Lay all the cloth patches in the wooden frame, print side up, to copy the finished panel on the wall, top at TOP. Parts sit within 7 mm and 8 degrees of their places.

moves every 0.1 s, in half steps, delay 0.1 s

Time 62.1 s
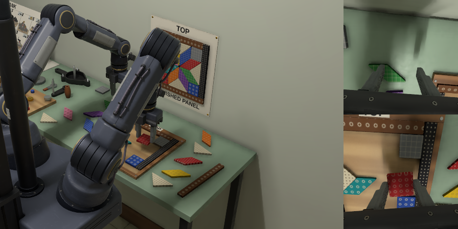C533 R484734574500600500587500450048e496620520 L454736653500600500581500441061e409635604

R364522509500516500500 L419504608
R382520509502514500500 L430508594
R413518507502508502500 L449512571
R444514503502504502500 L469512545
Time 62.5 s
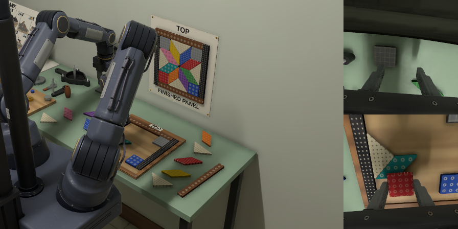C533 R459737576501600499582499442048e480620531 L439737673500600499581500442061e402645614

R473508501 L486508520
R490502498 L495502505
R500500498500500500500
hold
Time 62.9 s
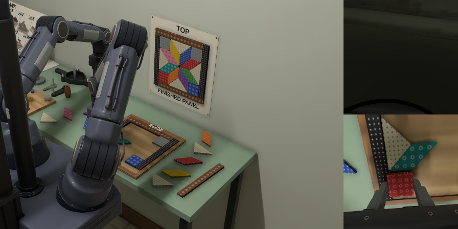C533 R448740577500600500580500440048e476621535 L433739682500600500581500442061e400650617

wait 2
R503498496 L501496496
R503500495 L503496495
R503500495
hold
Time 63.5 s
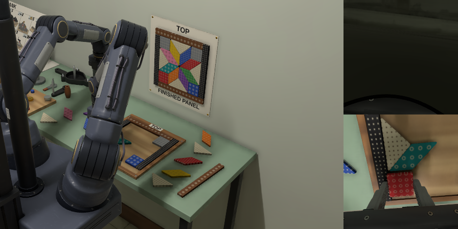C533 R449740577500600500580500440048e476621535 L433739682500600500581500442061e400650617

L501498496
hold
R500500498 L501504496
R501506496 L499522496500498500500
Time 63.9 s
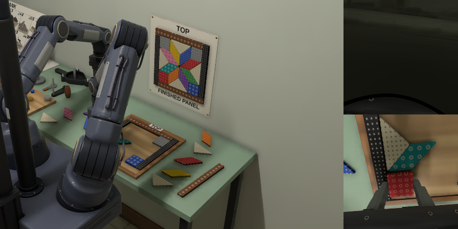C533 R449740577500600500580500440048e476621535 L433739682500600500581500442061e401649617

R501510496 L499536496
R500514500 L501530496
R499512504 L500518498
hold
